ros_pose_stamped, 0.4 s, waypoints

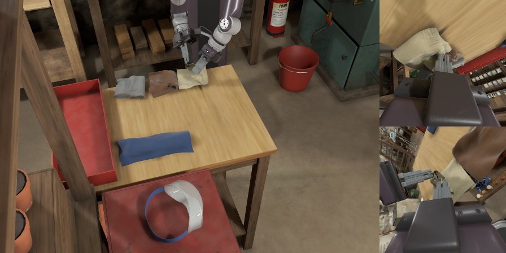R 409 -228 863, 88 -4 -47, -36 -69 -62, 3. L 484 -212 870, 0 -58 -82, 68 -59 42, 2. Base. Camera 1676 -502 1874, -66 14 -74, 24 97 -3
right_pose: {position: {x: 0.4089, y: -0.2275, z: 0.8631}, orientation: {x: -0.785, y: 0.345, z: -0.479, w: 0.187}}
right_gripper: {position: 0.0026}
left_pose: {position: {x: 0.4839, y: -0.2117, z: 0.8704}, orientation: {x: 0.886, y: 0.351, z: -0.111, w: 0.281}}
left_gripper: {position: 0.0025}
base: {forward: 0.0000, left: 0.0000, turn_left: 0.000}

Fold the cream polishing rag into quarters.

right_pose: {position: {x: 0.4090, y: -0.2422, z: 0.8508}, orientation: {x: -0.756, y: 0.412, z: -0.457, w: 0.224}}
right_gripper: {position: 0.0000}
left_pose: {position: {x: 0.4857, y: -0.2291, z: 0.8588}, orientation: {x: 0.849, y: 0.440, z: -0.125, w: 0.265}}
left_gripper: {position: 0.0000}
base: {forward: 0.0001, left: -0.0001, turn_left: 0.000}
